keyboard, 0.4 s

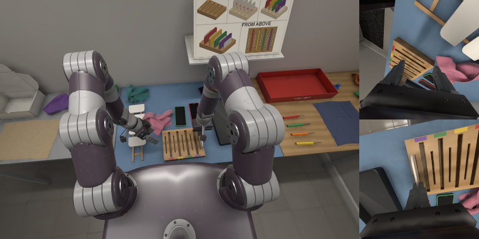R 111 788 366, 0 100 0, -99 0 -12, 3. L -138 766 337, 50 87 -2, -41 26 87, 72. Base. Head -3 60. Camera 1672, 0 87 50, 100 0 0

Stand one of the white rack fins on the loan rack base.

R> x3 L> a49 f12 w4 i3 e9 j13 x4
